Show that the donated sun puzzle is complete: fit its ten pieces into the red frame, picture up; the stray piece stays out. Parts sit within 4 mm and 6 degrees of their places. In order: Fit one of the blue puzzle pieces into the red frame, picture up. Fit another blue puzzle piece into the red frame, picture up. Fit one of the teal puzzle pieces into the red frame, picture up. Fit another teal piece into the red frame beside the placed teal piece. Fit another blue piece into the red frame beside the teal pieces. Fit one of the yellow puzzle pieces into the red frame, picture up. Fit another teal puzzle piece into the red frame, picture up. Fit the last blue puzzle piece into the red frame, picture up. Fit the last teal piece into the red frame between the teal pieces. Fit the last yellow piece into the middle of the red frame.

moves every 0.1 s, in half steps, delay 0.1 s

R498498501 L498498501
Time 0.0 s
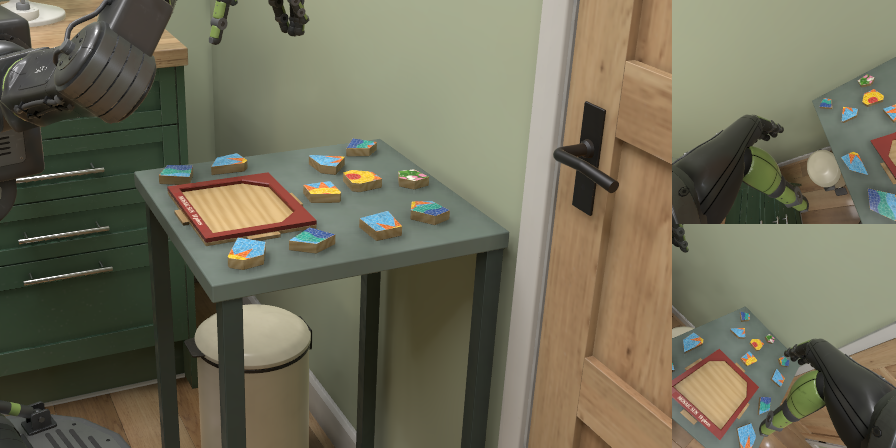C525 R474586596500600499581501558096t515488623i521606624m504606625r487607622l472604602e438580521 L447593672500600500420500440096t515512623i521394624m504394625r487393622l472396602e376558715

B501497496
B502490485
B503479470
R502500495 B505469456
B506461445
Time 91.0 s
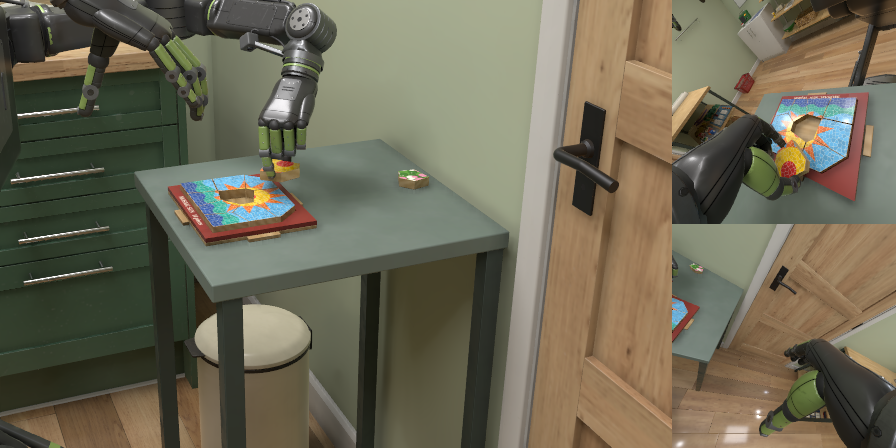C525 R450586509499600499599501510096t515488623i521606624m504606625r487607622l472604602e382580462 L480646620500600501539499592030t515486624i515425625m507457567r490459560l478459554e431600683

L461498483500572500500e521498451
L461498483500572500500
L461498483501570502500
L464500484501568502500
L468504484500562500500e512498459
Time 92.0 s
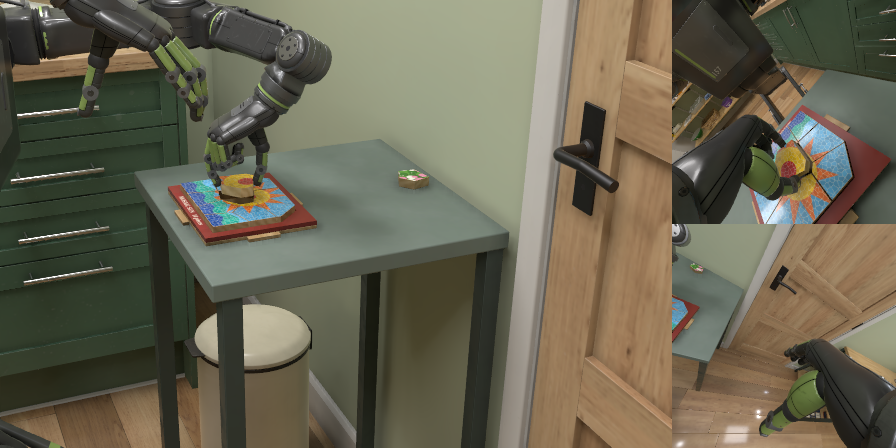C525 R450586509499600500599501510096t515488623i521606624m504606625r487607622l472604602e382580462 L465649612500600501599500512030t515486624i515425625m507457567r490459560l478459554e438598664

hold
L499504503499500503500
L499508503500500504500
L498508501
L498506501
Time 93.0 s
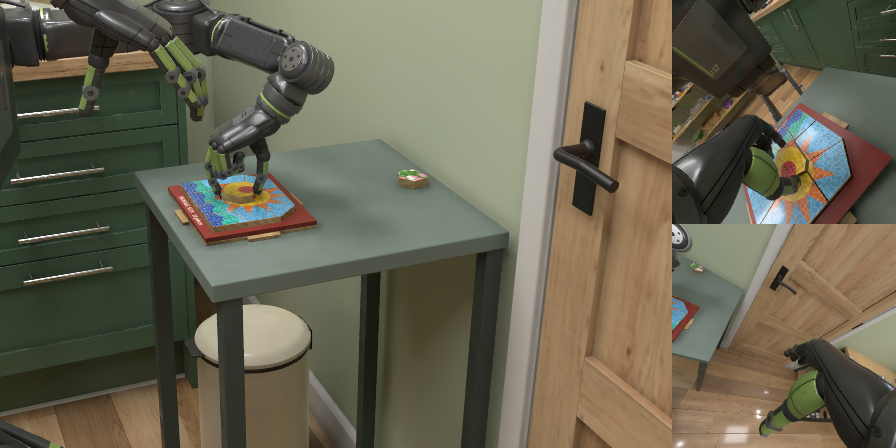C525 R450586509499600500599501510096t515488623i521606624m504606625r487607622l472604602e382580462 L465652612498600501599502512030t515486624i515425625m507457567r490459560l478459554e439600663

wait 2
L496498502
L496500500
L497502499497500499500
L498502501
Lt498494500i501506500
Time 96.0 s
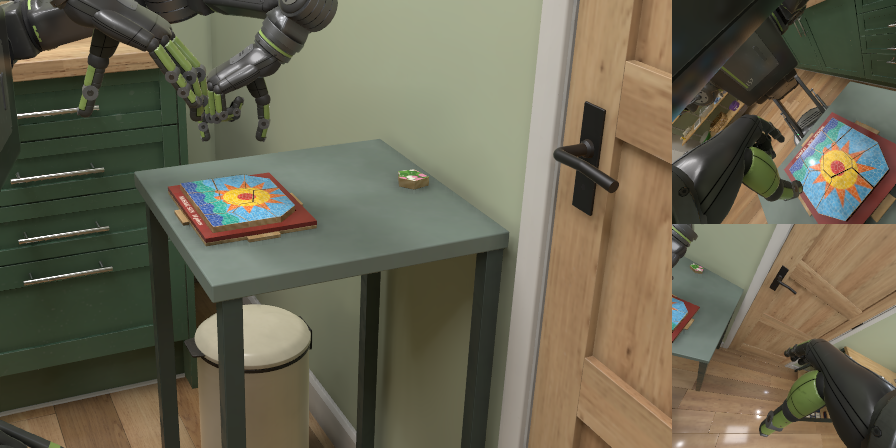C525 R450586509499600500599501510096t515488623i521606624m504606625r487607622l472604602e382580462 L466625599498600500599502511043t515493624i515413626m506457574r490460566l479461559e438582648

hold
hold
hold
hold
hold
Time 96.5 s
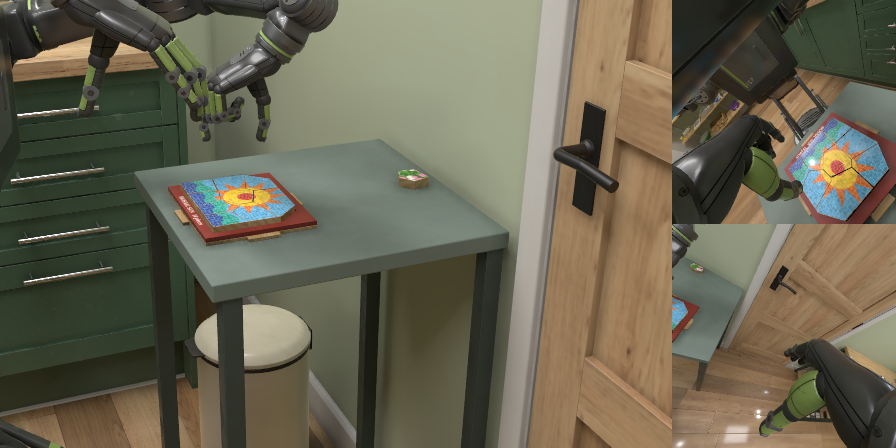C525 R450586509499600500599501510096t515488623i521606624m504606625r487607622l472604602e382580462 L466626600498600500599502511043t515493624i515413626m506457574r490460566l479461559e438582648

hold
hold
hold
hold
hold
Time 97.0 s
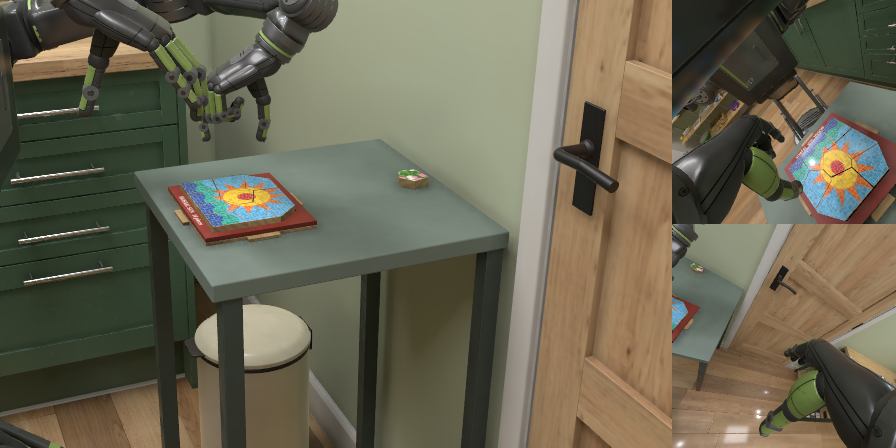C525 R450586509499600500599501510096t515488623i521606624m504606625r487607622l472604602e382580462 L466626600498600500599502511043t515493624i515413626m506457574r490460566l479461559e438582648

done
